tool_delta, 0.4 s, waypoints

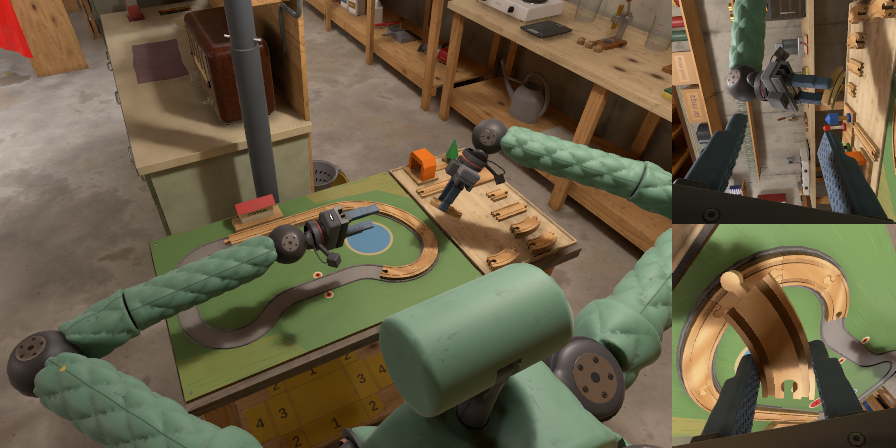R 273 805 943, -48 84 -23, -9 -31 -95, 39. L 67 722 798, 91 1 42, -13 96 26, 56. Base. Camera 965, -1 68 73, 100 2 0

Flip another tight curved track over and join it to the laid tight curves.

R417562502459463553486 L506520502502499501500 B500500500
